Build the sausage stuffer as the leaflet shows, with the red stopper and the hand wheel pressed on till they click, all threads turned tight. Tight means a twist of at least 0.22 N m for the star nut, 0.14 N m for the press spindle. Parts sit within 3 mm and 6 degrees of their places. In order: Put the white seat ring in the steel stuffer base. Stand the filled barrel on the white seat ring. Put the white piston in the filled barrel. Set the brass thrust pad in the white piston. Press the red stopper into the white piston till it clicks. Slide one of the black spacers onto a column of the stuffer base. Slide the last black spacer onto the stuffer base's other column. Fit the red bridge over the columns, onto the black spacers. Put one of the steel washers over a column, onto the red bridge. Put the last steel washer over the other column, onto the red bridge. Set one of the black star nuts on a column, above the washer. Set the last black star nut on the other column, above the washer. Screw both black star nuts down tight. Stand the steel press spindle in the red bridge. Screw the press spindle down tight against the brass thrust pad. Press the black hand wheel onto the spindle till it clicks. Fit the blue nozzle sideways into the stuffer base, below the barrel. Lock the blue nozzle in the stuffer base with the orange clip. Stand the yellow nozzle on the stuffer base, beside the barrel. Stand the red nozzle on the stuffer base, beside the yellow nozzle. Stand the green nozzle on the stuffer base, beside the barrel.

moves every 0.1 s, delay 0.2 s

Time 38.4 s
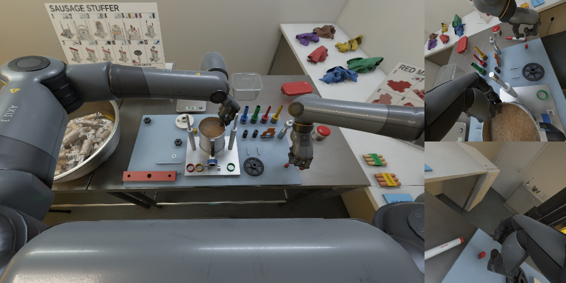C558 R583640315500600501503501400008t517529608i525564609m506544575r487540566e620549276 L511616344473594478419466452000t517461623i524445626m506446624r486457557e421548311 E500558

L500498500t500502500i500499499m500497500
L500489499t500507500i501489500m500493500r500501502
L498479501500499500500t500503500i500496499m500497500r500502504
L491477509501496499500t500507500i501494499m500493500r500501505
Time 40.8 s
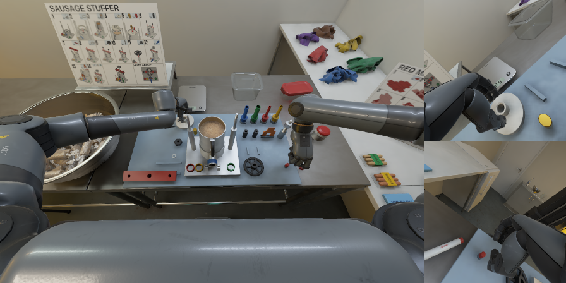C558 R583640315500600501503501400008t517529608i525564609m506544575r487540566e620549276 L463644379500600501490501401043t517483623i526424625m506424625r487460567e398568293 E500558

L500500500
L500500501
L500500502
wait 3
L501507499
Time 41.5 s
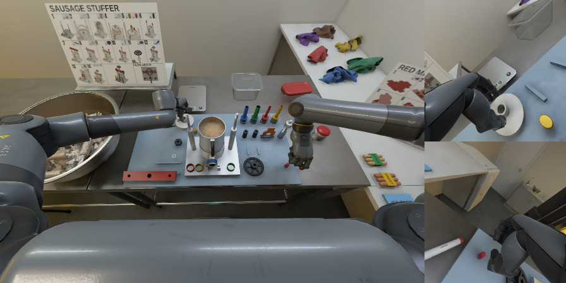C558 R582640315500600501503501400008t517529608i525564609m506544575r487540566e620549276 L463644379500600501490501401043t517483623i526424625m506424625r487460567e399568293 E500558

L501514498t500497500i500503500m500503500
L501517498499500500500t500494500i500505500m500505500
L500514500m500505500
L500509500t500496500i500505500m500505500
